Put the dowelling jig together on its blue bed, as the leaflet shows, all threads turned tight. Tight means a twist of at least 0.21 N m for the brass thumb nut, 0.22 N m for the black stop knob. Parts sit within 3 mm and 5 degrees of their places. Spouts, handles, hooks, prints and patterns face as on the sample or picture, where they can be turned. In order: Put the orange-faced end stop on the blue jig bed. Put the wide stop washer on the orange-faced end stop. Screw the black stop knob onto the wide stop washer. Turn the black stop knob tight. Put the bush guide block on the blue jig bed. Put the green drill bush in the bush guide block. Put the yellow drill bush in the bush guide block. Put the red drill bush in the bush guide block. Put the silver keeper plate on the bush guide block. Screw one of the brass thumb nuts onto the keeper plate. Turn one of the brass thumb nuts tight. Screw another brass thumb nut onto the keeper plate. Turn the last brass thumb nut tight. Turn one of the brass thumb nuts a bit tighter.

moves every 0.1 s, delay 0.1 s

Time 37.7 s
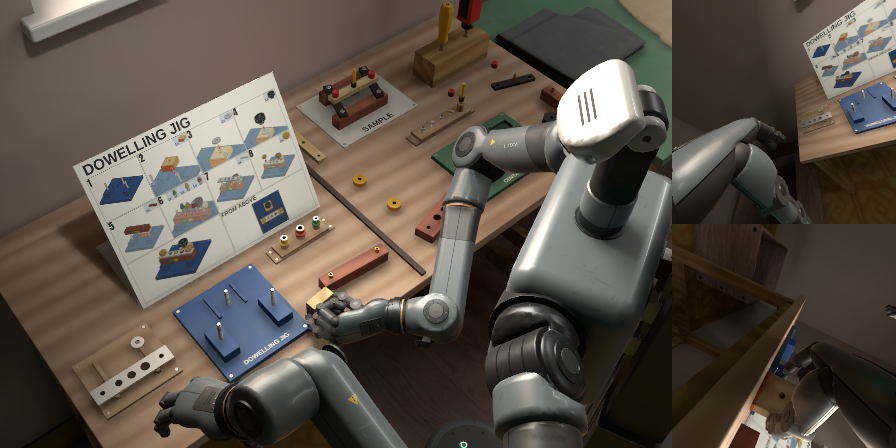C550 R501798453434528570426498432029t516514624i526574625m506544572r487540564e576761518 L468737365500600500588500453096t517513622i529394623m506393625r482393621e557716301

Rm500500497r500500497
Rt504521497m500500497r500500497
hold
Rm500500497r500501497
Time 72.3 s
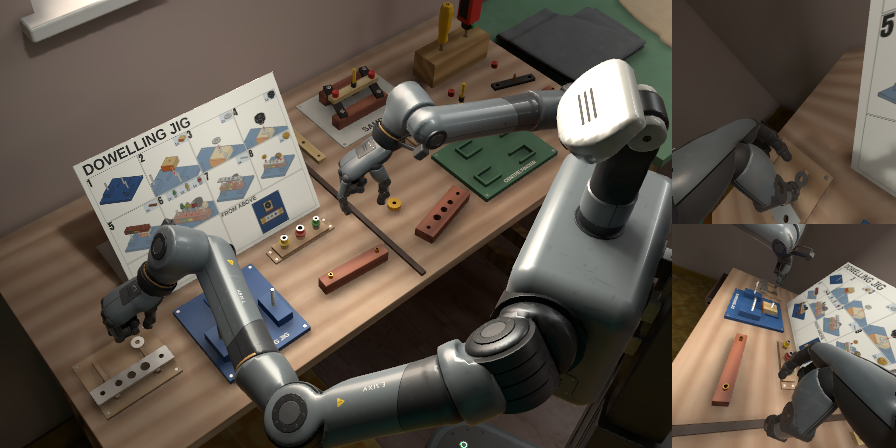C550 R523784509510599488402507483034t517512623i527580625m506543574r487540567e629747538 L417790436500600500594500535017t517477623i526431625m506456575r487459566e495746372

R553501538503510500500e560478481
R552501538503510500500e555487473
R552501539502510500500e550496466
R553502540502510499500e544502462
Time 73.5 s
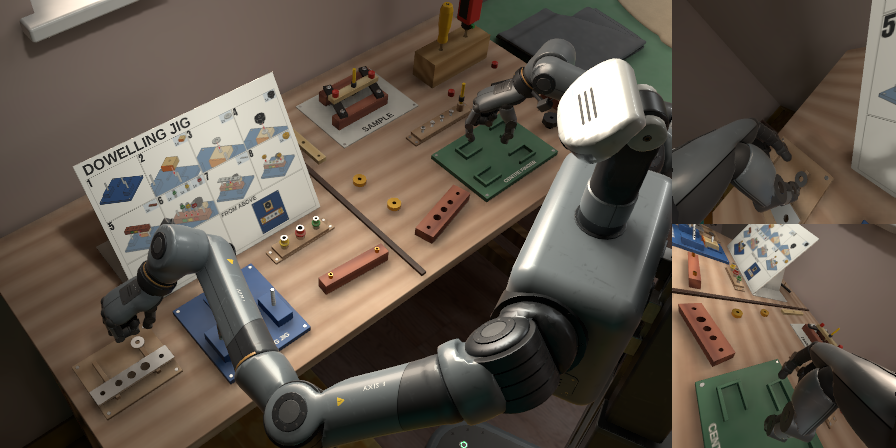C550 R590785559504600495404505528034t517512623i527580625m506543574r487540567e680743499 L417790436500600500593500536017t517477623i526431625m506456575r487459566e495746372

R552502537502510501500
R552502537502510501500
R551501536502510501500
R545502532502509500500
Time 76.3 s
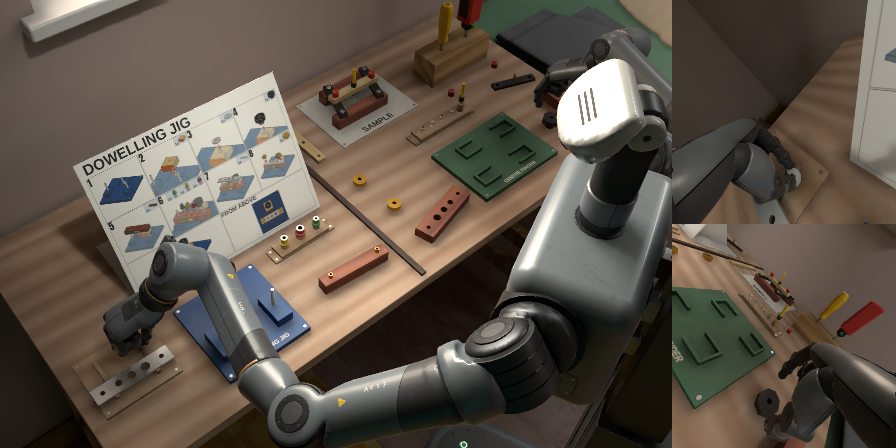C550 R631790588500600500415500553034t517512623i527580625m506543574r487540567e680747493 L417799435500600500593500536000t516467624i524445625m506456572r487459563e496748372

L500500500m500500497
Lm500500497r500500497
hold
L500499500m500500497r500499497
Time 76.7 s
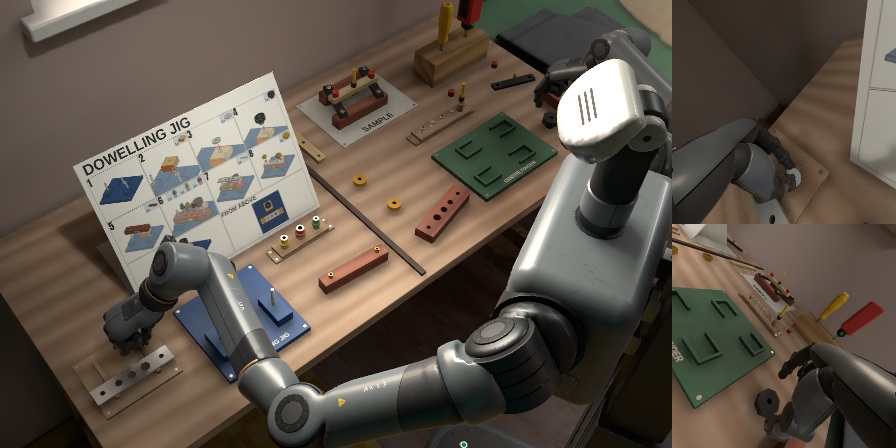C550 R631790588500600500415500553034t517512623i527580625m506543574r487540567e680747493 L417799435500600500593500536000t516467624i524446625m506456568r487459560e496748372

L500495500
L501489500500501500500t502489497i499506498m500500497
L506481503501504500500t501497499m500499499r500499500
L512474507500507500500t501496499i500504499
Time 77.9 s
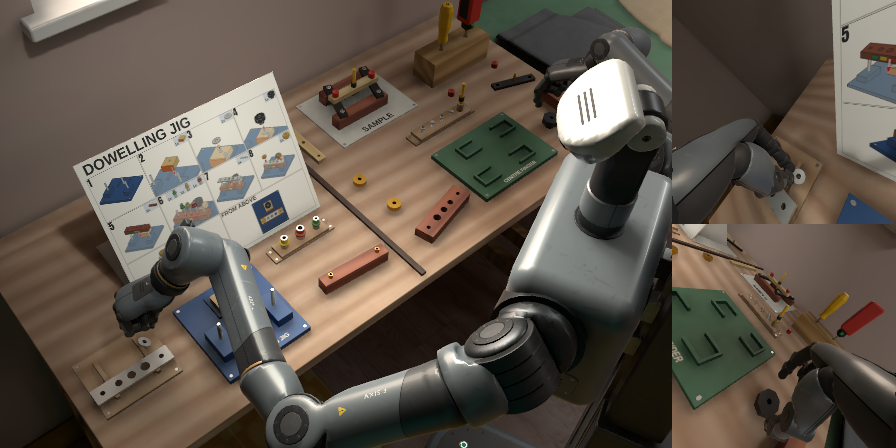C550 R631790588500600500415500553034t517512623i527580625m506543574r487540567e680747493 L422790438498600499598502521000t516461623i524450625m506457574r487459566e496747368

L502502502492521506500t501515501i502481501
L502502502491523507500i501488499
L502503502490524506500i500496499
L502502503490524506500
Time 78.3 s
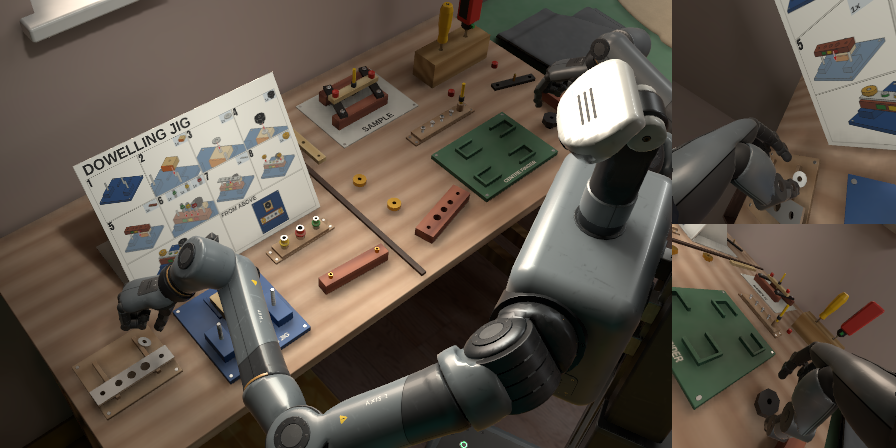C550 R631790588500600500415500553034t517512623i527580625m506543574r487540567e680747493 L423790439487598488599512488016t517476624i525431625m506456575r487459567e497746362

L502502503489524505500e498490489
L502503502488523504500
L502502502487523503500
L502503502486522503500
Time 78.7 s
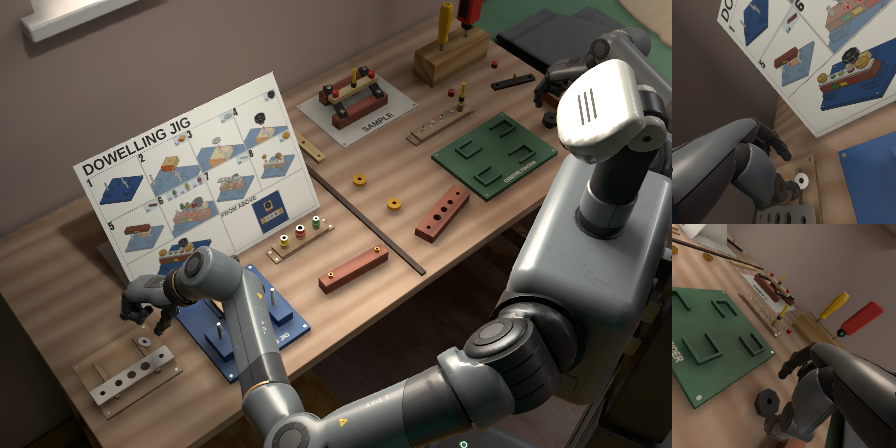C550 R631790588500600500415500553034t517512623i527580625m506543574r487540567e680748493 L423791440474594478587513452017t517477624i526431625m506456575r487459567e496742358

L502502502486522503500
L502502502487519501500
L501502502489515500500
L500500501493509501500
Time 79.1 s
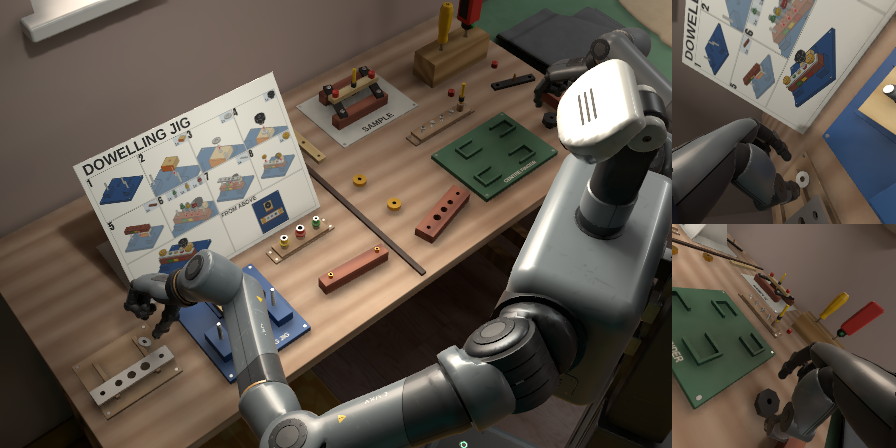C550 R631790588500600500415500553034t517512623i527580625m506543574r487540567e680747493 L423792440463588469568502427017t517477624i526431625m506456575r487459567e495739356

hold
L500500500500501500500
hold
hold
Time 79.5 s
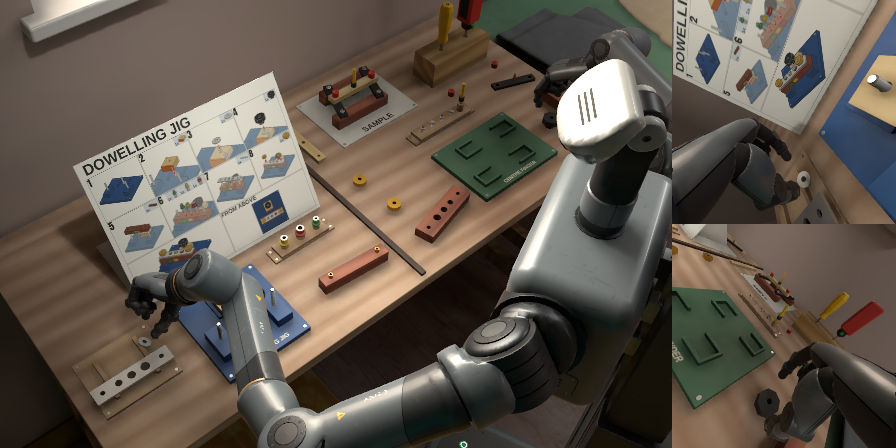C550 R631790588500600500415500553034t517512623i527580625m506543574r487540567e680747493 L423792441461586467563500423017t517477624i526431625m506456575r487459567e495737356

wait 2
L499504498t500493499i500503500
L498508497t500492499i500504500
L496512496500500499500
L494515495t500496500i500504500
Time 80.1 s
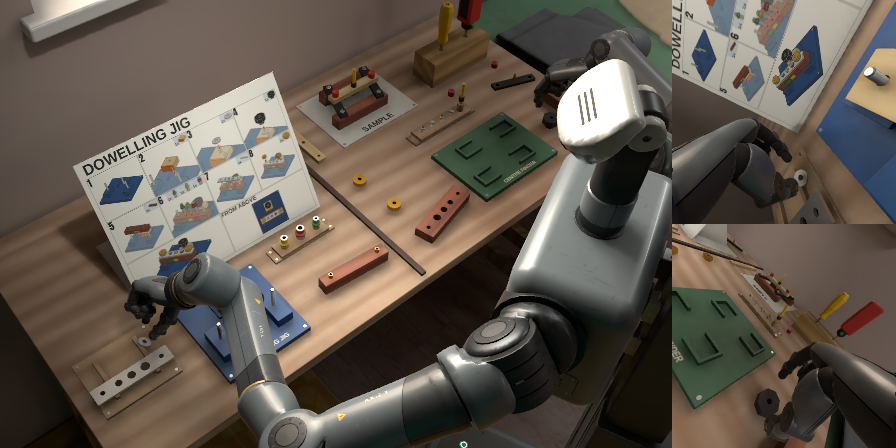C550 R631790588500600500415500553034t517512623i527580625m506543574r487540567e680747493 L423795440461586467563500423009t517471623i525434625m506456575r487459567e495738356

L495513495i500504500
L496509497t500497500i500504500
L498505499t500496500i500504500
L499503499i500504500e499498500
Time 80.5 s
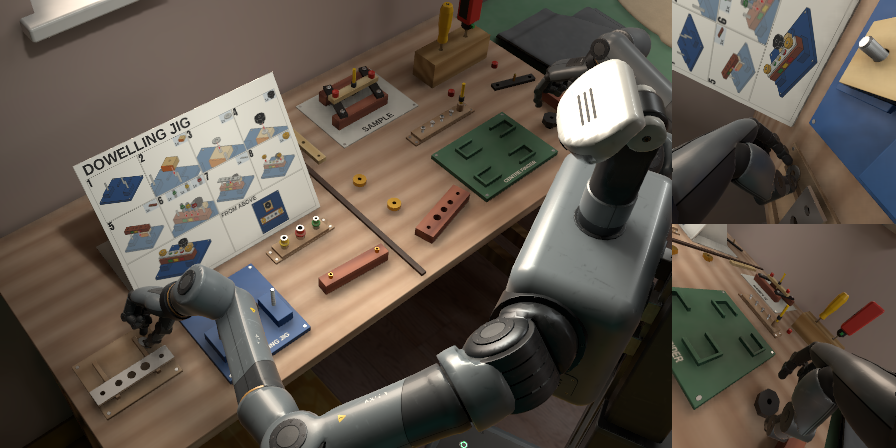C550 R631790588500600500415500553034t517512623i527580625m506543574r487540567e680747493 L421800438462586467563499423003t517467623i525438625m506456575r487459567e495740357

Lt500496500i500504500
Lt500496500i500505500
Lt500496500i500505500
Lt500496500i500505500
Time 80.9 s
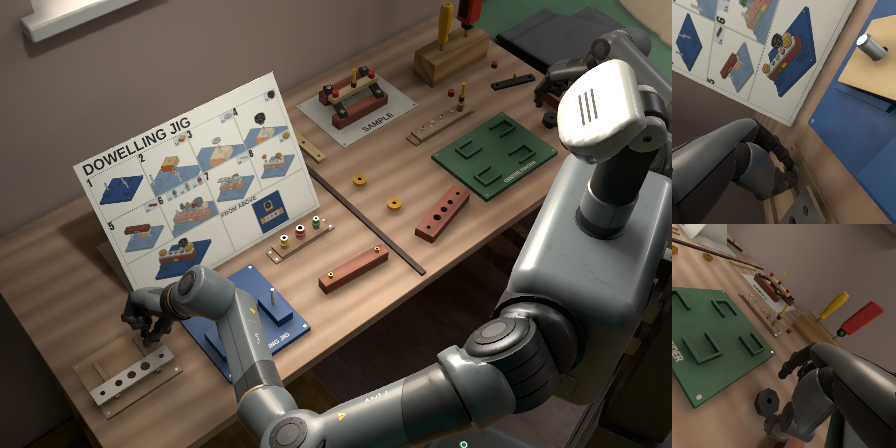C550 R631790588500600500415500553034t517512623i527580625m506543574r487540567e680748493 L421800438461586468563499423000t517463624i524443625m506456575r487459567e495739357

Lt499500500i500505500
Lt500497499i500503499
Lt501494498i500506497m500500498r500500498
Lt501489496i499509495m500500497r500500497
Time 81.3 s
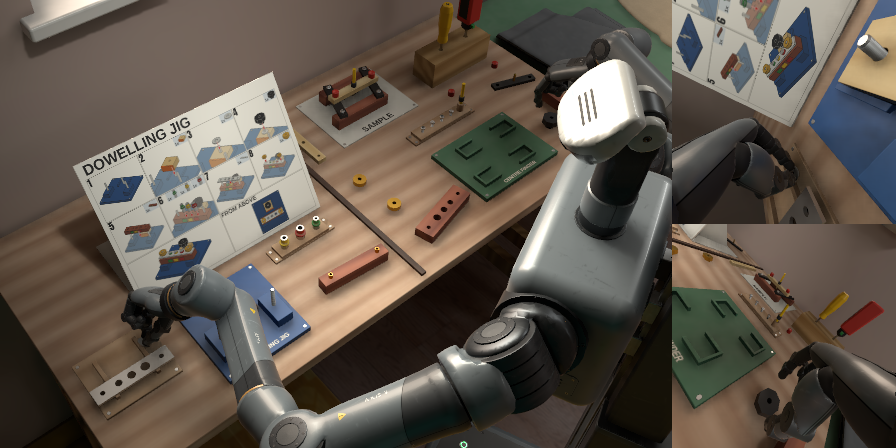C550 R631790588500600500415500553034t517512623i527580625m506543574r487540567e680748493 L421800438461586468563499423000t516463624i524445625m506456575r487459567e495739357

Li499510495m500500497
Lm500500497r500500497
L499500499i499511496m500500497r500500497
Lm500500497r500500497
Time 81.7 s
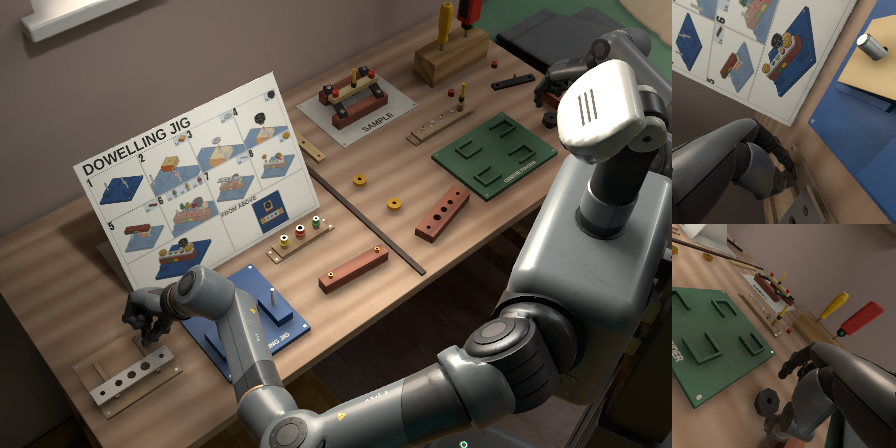C550 R631790588500600500415500553034t517512623i527580625m506543574r487540567e680748493 L421800438461586467563499423000t515462623i524445625m506456571r487459563e495740357

L499499499
L499495500m500500497r500500497
L500489501501499500500
L505480503503498499500m500500497r500499497
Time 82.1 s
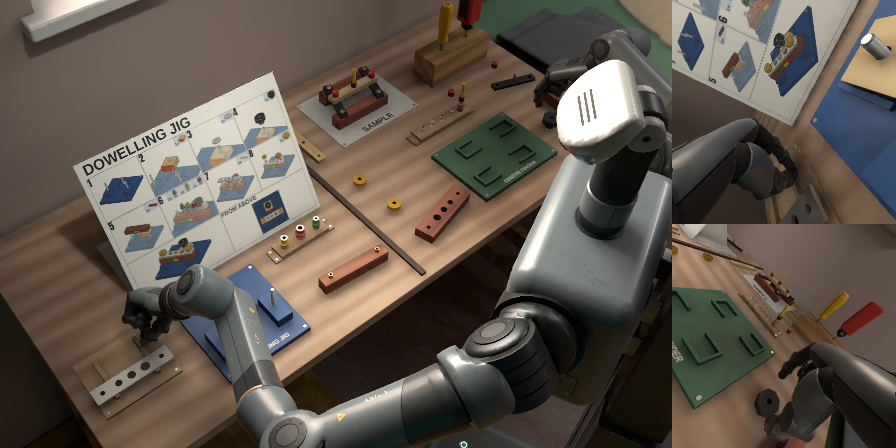C550 R631790588500600500415500553034t517512623i527580625m506543574r487540567e680748493 L420798438462586467564499423000t515462623i524445625m506456567r487459559e495739357

L512474506505496498500
L521476512509491495500m500499498
L530482517513487493500m500499498r500499499
L536489520515484491500e502506502
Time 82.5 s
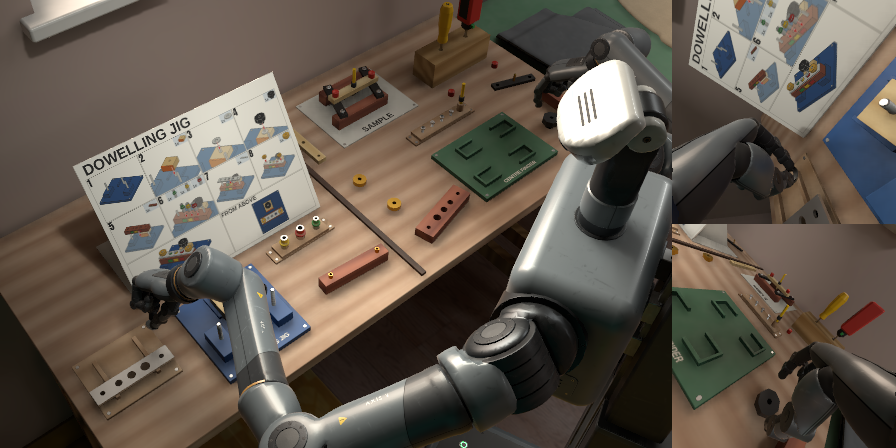C550 R631790588500600500415500553034t517512623i527580625m506543574r487540567e680748493 L427789442469591474571504430000t515462623i524445625m506456565r487458557e495737355

L539492522515482490500
L540493523515482489500
L538494522514483489500
L532495518511485490500
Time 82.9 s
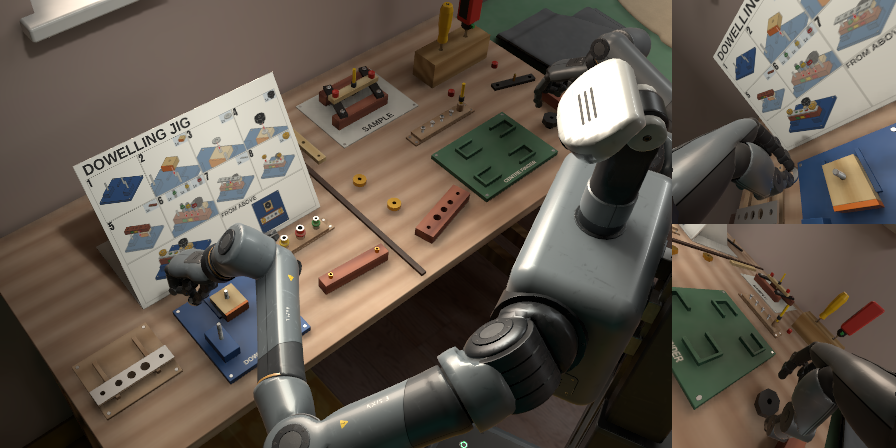C550 R631790588500600500415500553034t517512623i527580625m506543574r487540567e680747493 L445785452488599491588506452000t515462623i524445625m506455564r486458557e496741357

L524497513507488491500
L515501509504493494500
L507505504502497497500
L503505501501499499500
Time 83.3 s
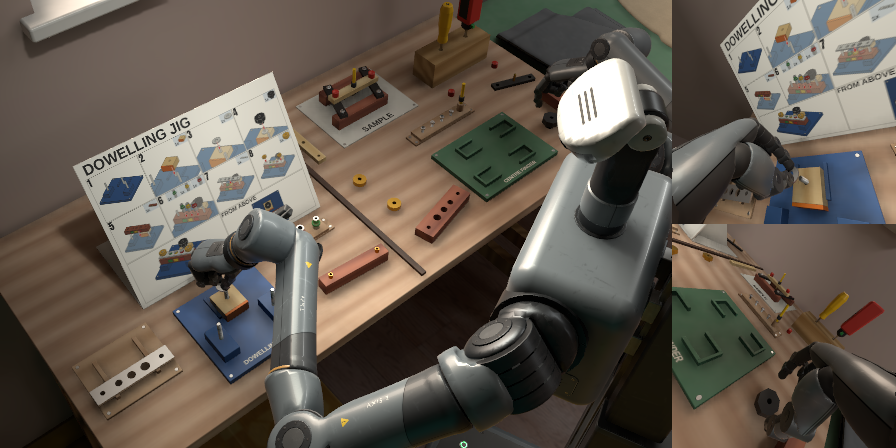C550 R631790588500600500415500553034t517512623i527580625m506543574r487540567e680747493 L455785458500600500594500466000t515462623i524445625m506455564r486458557e497746361

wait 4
L499500500
hold
hold
hold
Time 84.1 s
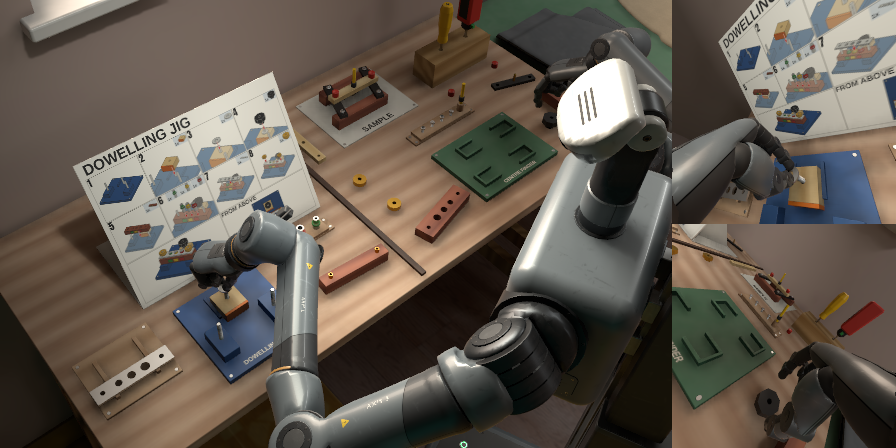C550 R631790588500600500415500553034t517512623i527580625m506543574r487540567e680747493 L455786458500600500594500467000t515462623i524445625m506455564r486458557e497747361

L500501500
L501502501
L501504501
L500505500
L500505500e499499500
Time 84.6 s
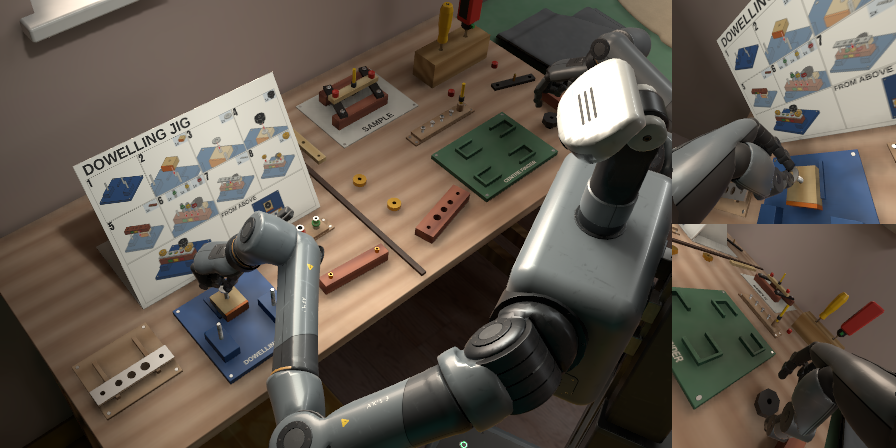C550 R631790588500600500415500553034t517512623i527580625m506543574r487540567e680747493 L455787458500600500594500467000t515462623i524445625m506455564r486458557e498747361

L500505500
L500505500
L500505500
L500504500
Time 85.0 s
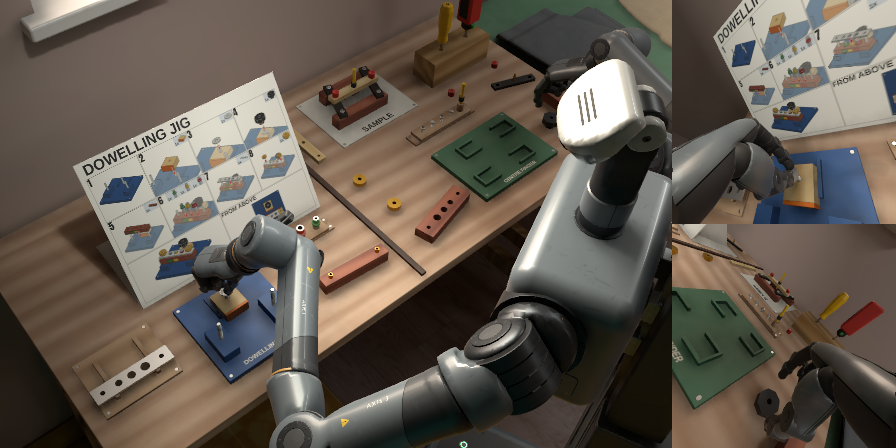C550 R631790588500600500415500553034t517512623i527580625m506543574r487540567e680748493 L455789458500600500594500467000t515462623i524445625m506455564r486458557e498748361

hold
hold
hold
R500504500 L500499500t503491497i499509496m500500501r500500501
R500510500 Lt503498499i500502498m500501505r500501504
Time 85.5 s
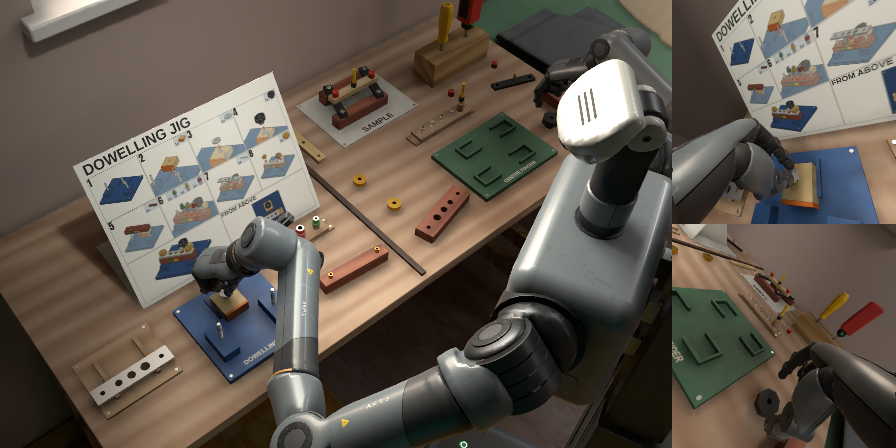C550 R631790588500600500415500553034t517512623i527580625m506543574r487540567e680747493 L455790458500600500594500467000t515462623i524445625m506455564r486458557e498748361

R500515500 L500499500t502506500i500494500m500500506r500500507
R500517500500499500500t500501500i500497500 L500498500t502508500i501492500m500501508r500502508
R500515500i500498500 L500493499t501509501i501492501m500500506r500501506
R500511500t500505500i500494499m500500499r500500498 L502488497t500505500m500500505
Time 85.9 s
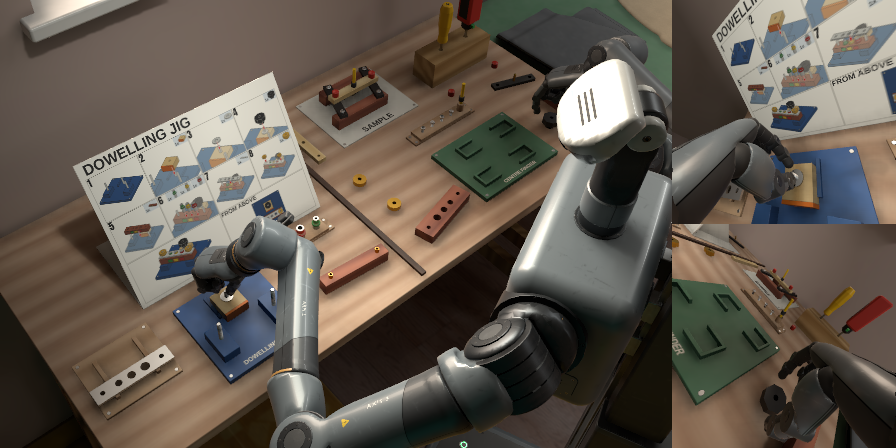C550 R631796588500600500415500552033t517512623i527580625m506543574r487540567e679749493 L455790458500600500594500467002t517466623i525441625m506456570r487459563e498748361

R500506500t500503500i500496500m500500501r500499500 L506484488
R501502500t500504500i500495500r500500501 L512484475
Rt500504500i500496500r500500501 L519484462
R500500499i500495500 L523484451e514484451
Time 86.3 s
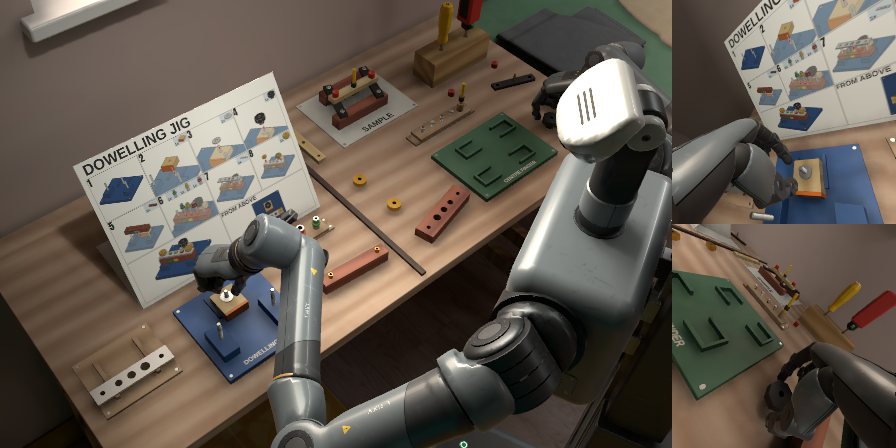C550 R631800588501600500415501552027t517516623i526574625m506543575r487540567e678750493 L458784453500600500594500467009t517471623i525436625m506456575r487459566e498746355

Rt500504500i500495500 L526484446e519477446
Rt500504500i500495500 L526485449e523473448
Rt500499500i500499500 L518490464
Rt500504500i500495499m500500499r500500499 L510495481
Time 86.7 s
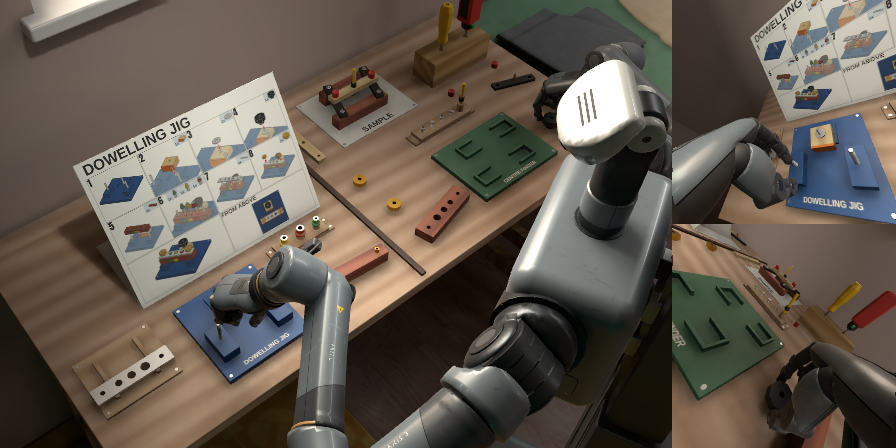C550 R631799588500600500415500552021t517519624i526569625m506543575r487540567e678751493 L469777431500600501594501467009t517471623i525436625m506456575r487459566e507737333

Rt500510498i499491497m500500497r500500497 L505497489
Rt501514498i499488497 L504497490
Rm500500497r500500497 L505497489
Rt502514498i499487497m500500497r500500497 L506497489
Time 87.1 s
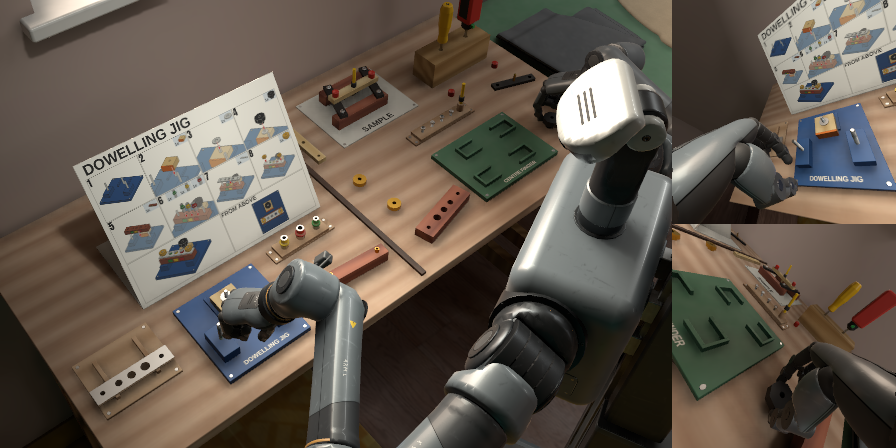C550 R631800588501600500415500552019t516520623i525568625m506543573r487540564e678750493 L472775425500600500594500467009t517471623i525436625m506456575r487459566e511732326

Rm500500497r500500497 L505497489e510504492
Rm500500497r500500497 L506497493500501500500e514532498
L506496494e523569511
Rt503513497m500500497r500501497 L504497488e537592525
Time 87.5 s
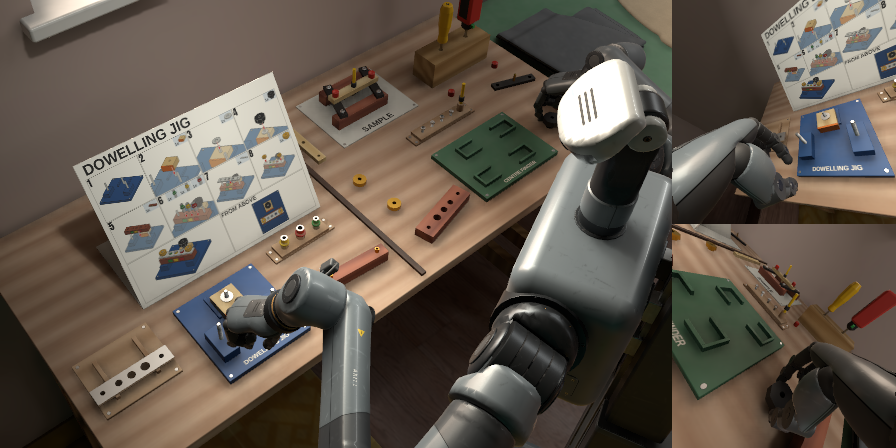C550 R631800588500600500415500552018t515521624i525568625m506543569r487540561e678751493 L475773421500600500594500466009t517471623i525436625m506456575r487459566e515735323

L504499483499498500500e548593540
Rm500500497r500501498 L506500483e551581555
L507500486e550565565
L507503488499500500500e544545561
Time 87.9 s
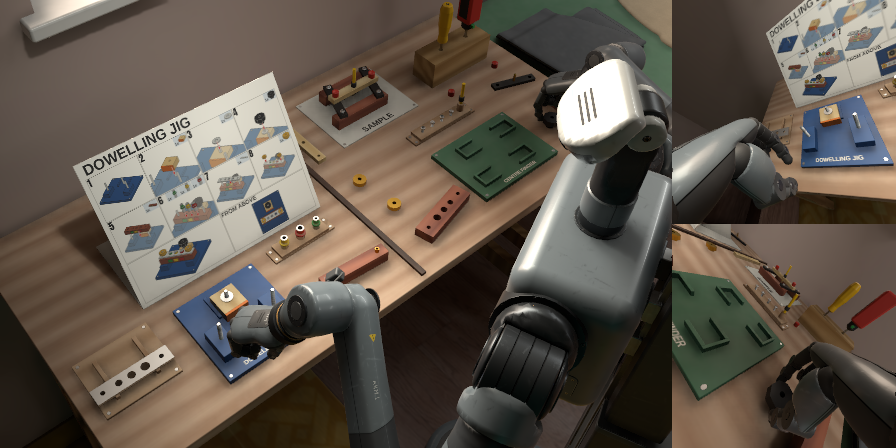C550 R631799588501600500415500552018t516521623i525568625m506543566r487541558e678750493 L477772415500600501594500467009t517471623i525436625m506456575r487459566e534773339

Rt504513498m500501498r500501499 L505508492e532523537
L503510495499500500500e520509514
L501506498
hold
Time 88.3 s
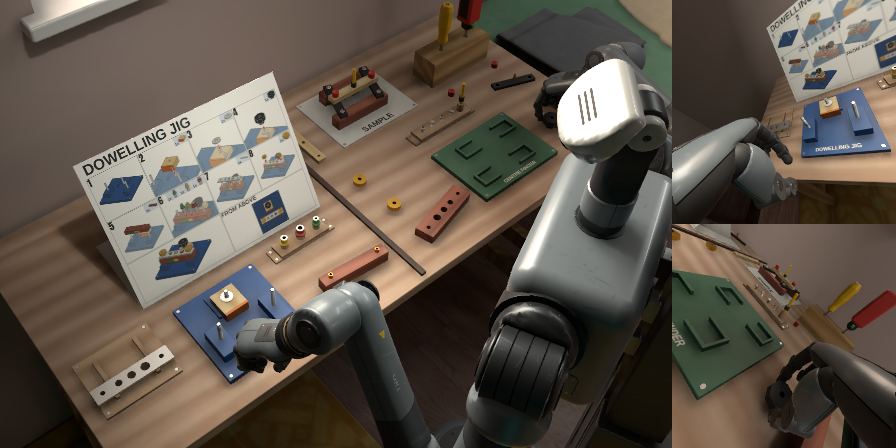C550 R631800588500600500415500552019t517521623i525568625m506544564r487542557e678750493 L479774411500600500594500467009t517471623i525436625m506456575r487459566e549785356

hold
hold
hold
R500493500
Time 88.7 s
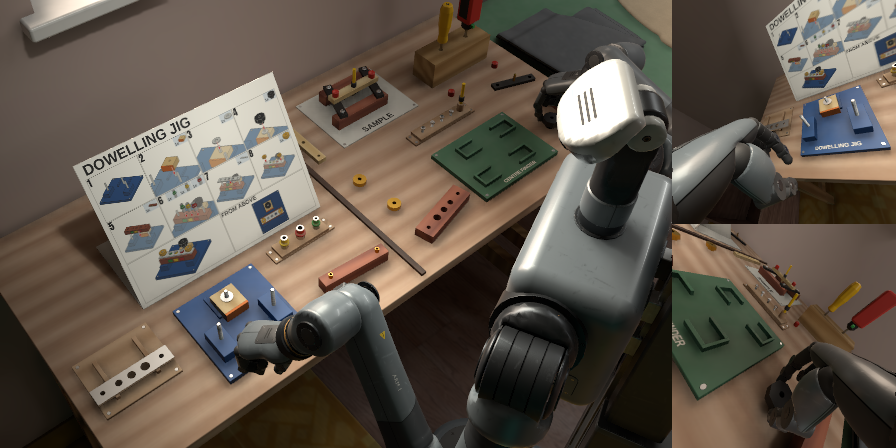C550 R631800588500600500415500552019t517521623i525568625m506544563r486542557e678750493 L479775411500600500594500467009t517471623i525436625m506456575r487459566e550786356

R499485499
R493476495500499500500
R486471489500497500500
R473476480500494500500
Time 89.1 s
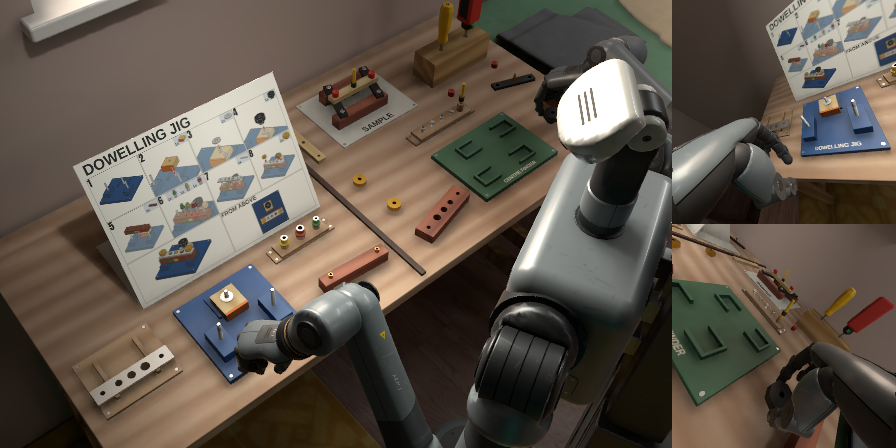C550 R629794587500600500414500552019t517521623i525568625m506544563r486542557e679749493 L479775411500600500594500467009t517471623i525436625m506456575r487459566e550786356

R461486472500492500500
R454493467500491500500
R451497465500490500500e501499499
R450498464500489500500
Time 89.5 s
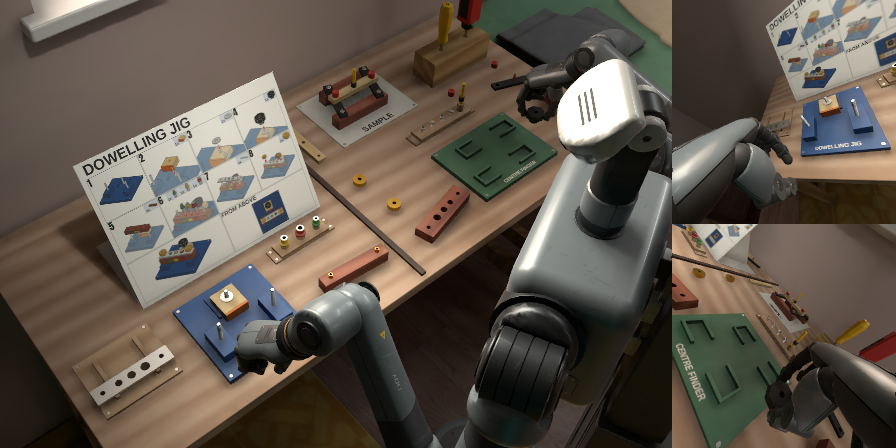C550 R614787576501600500409500542019t517521623i525568625m506544563r486542557e680748491 L479775411500600500594500467009t517471623i525436625m506456575r487459566e550786356

R449499463499489500500
R449498464499490501500
R449498464500490501500
R450499464500489500500
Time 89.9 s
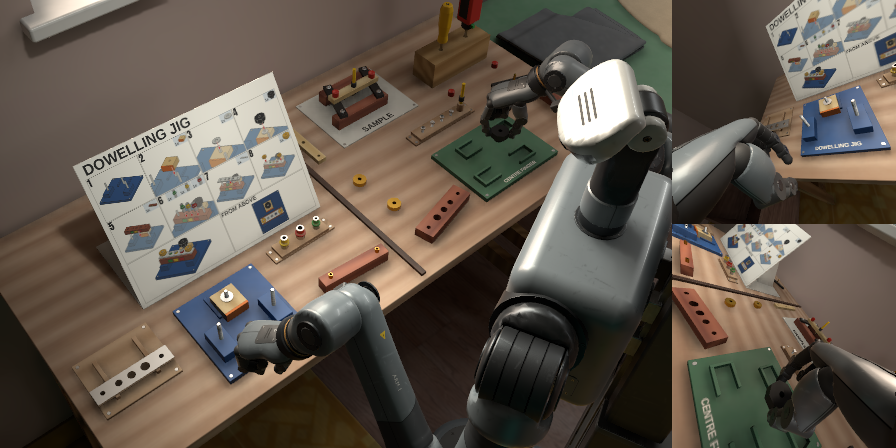C550 R592786560501600500404501527019t517521623i525568625m506544563r486542557e679748494 L479775411500600500594500467009t517471623i525436625m506456575r487459566e550786356

R450498463500489500500
R450498464500490501500
R449498464500490501500
R449498463500489500500
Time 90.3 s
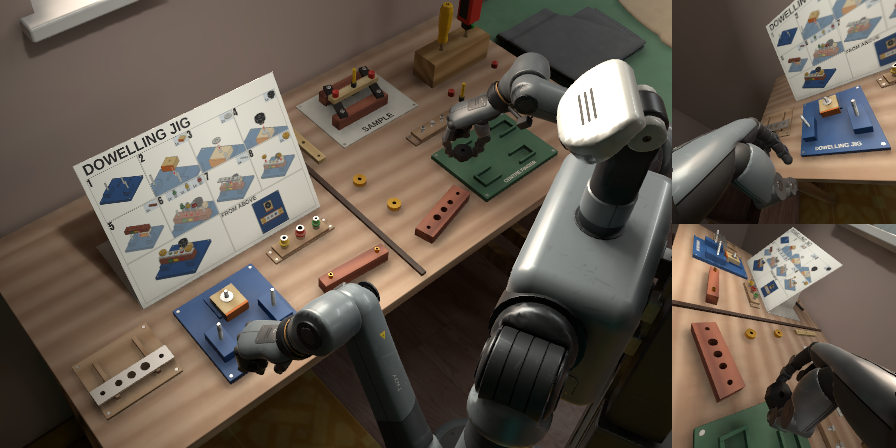C550 R570786544501600500401501512019t517521623i525568625m506544563r486542557e673749505 L479775411500600500594500467009t517471623i525436625m506456575r487459566e550786356

R450499463500489500500
R449499463500490501500t501513497r500501500
R449498464499490501500
R449498464499489501500
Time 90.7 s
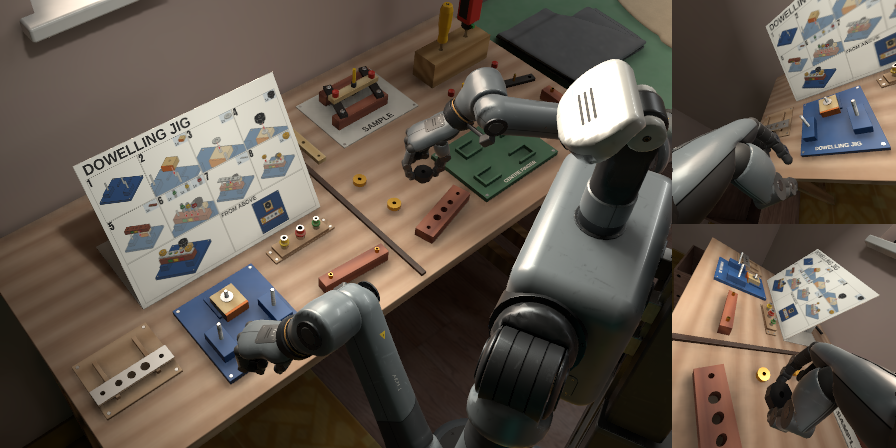C550 R548785527501600501400501496019t517521623i525568625m506544563r486543557e659750521 L479775411500600500594500467009t517471623i525436625m506456575r487459566e550786356

R449498463500489501500
R449498463500490501500
R449498463499490500500
R449498462499489500500
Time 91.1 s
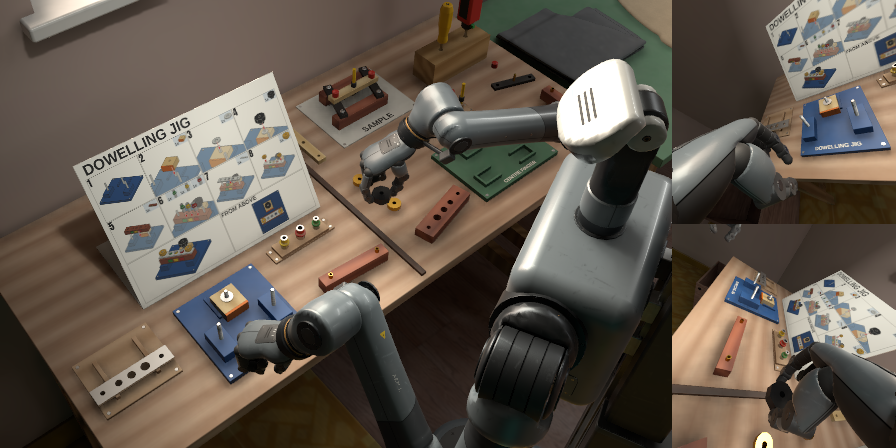C550 R526785512501600501402501480019t516521623i525568625m506544563r486543557e635753533 L479775411500600500594500467009t517471623i525436625m506456575r487459566e550786356

R448498462500489501500
R448498462500489501500
R448498462499489501500
R449498462499489501500t504513498
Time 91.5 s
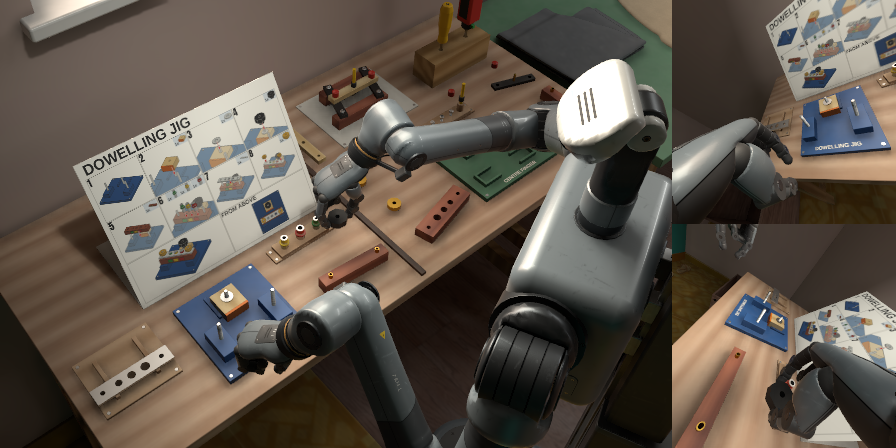C550 R504784496501600501406501465019t516521623i525568625m506544563r486543557e607758533 L479775411500600500594500467009t517471623i525436625m506456575r487459566e550786356

R449498462500489501500
R449498462500490501500
R449498462499490501500
R449498462499489501500
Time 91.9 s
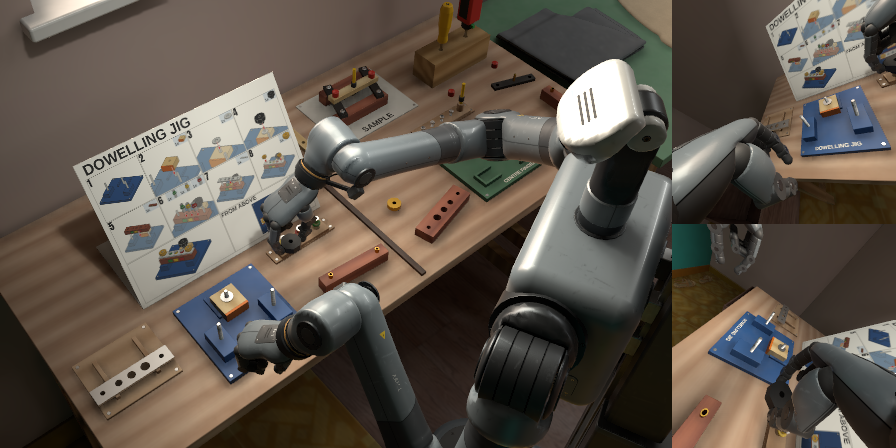C550 R482784480501600501413501451019t517521623i525568625m506544563r486543557e581757525 L479775411500600500594500467009t517471623i525436625m506456575r487459566e550786356

R451498463500489501500
R458498468500491501500
R467499474499493501500
R480503483499496501500
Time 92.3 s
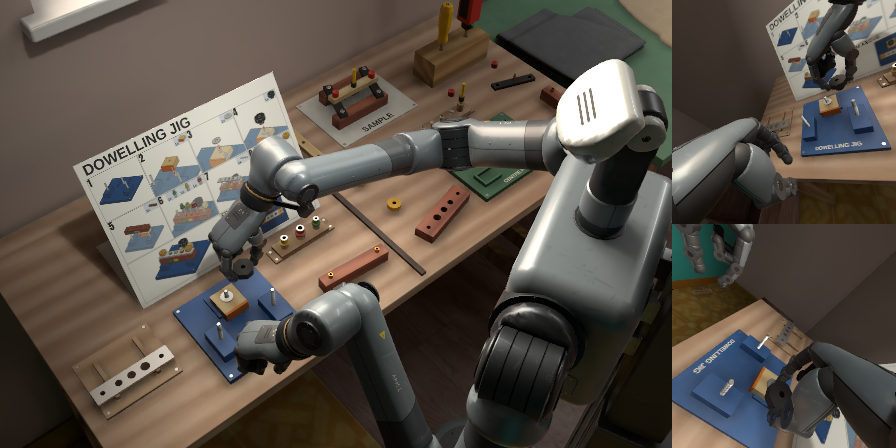C550 R461783465501600501422501438019t517521623i525568625m506544563r486543557e560750512 L479775411500600500594500467009t517471623i525436625m506456575r487459566e550786356

R490506491
R496505497
hold
hold
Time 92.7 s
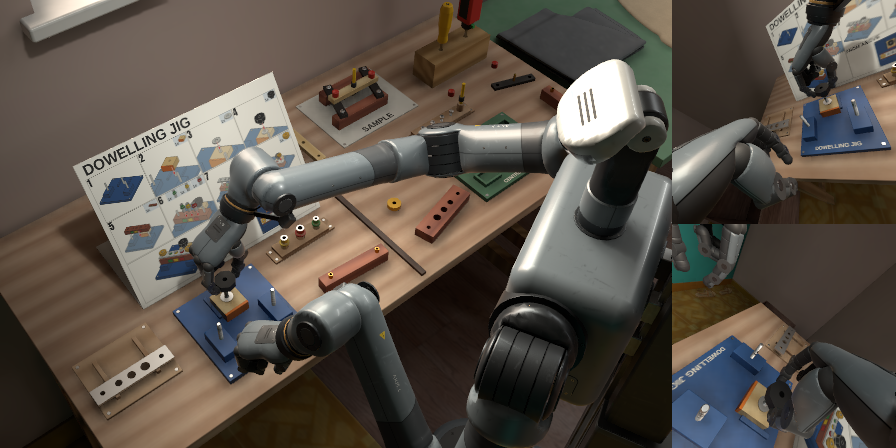C550 R455785460500600500424501435019t517521623i525568625m506544563r486543557e555748506 L479775411500600500594500467009t517471623i525436625m506456575r487459566e550786356

R500500500500499500500
hold
hold
Rt501513498
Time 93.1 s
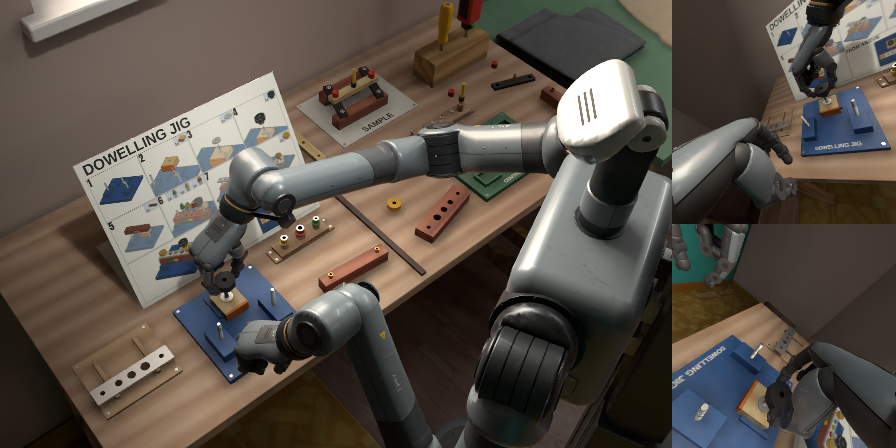C550 R455785460500600500424500435019t517521623i525568625m506544563r486543557e555748506 L479775411500600500594500467009t517471623i525436625m506456575r487459566e550786356

hold
hold
hold
R500503500
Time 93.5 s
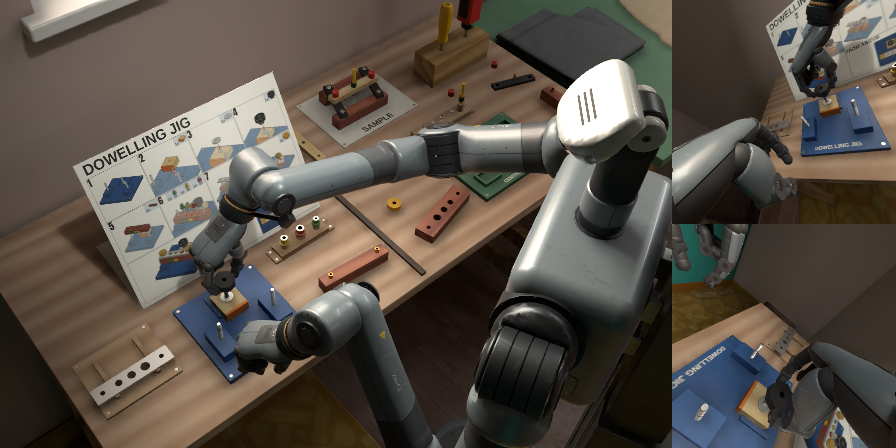C550 R455785460500600500424500435019t516521623i525568625m506544563r486543557e555748506 L479775411500600500594500467009t517471623i525436625m506456575r487459566e550786356

R499505500
R500505500
R500505500
R500505500
